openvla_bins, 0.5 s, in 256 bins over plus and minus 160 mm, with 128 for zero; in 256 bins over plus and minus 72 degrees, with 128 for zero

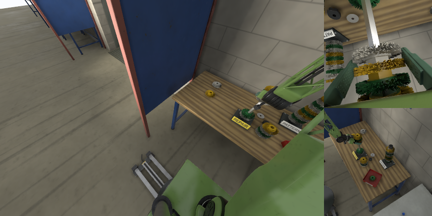R 690 -63 718, 56 -7 83, -70 -58 42, 95. Base. Camera 801, 0 -59 -81

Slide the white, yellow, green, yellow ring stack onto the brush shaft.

128 152 161 128 128 128 216 128 128 128
